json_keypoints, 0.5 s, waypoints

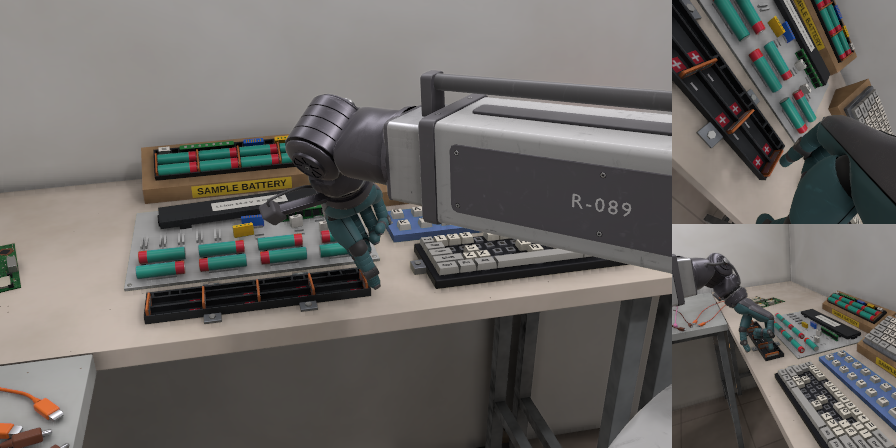R 571 119 37, -24 -28 -93, 94 -32 -15, 31, tips 15 13 122, 18 82 123, 6 37 87, -8 31 78, -18 32 70. Base. Camera -117 513 494, 80 -41 -44, -47 -88 -4
{"arm": {"points": [600.6, 152.6, 148.1, 547.5, 126.8, 40.6, 595.1, 110.7, 33.0], "thumb": [15.1, 13.5, 121.7], "index": [18.0, 81.8, 123.4], "middle": [6.3, 36.7, 87.2], "ring": [-8.2, 31.4, 78.0], "little": [-18.0, 32.0, 70.2]}, "base": [0.0, 0.0, 0.000]}

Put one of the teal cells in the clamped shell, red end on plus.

{"arm": {"points": [601.2, 152.4, 155.8, 547.6, 126.8, 48.5, 595.3, 110.7, 40.6], "thumb": [15.1, 13.4, 121.7], "index": [15.2, 81.8, 123.2], "middle": [6.3, 36.7, 87.1], "ring": [-8.2, 31.3, 77.9], "little": [-18.0, 31.6, 69.7]}, "base": [-0.1, 0.0, 0.000]}
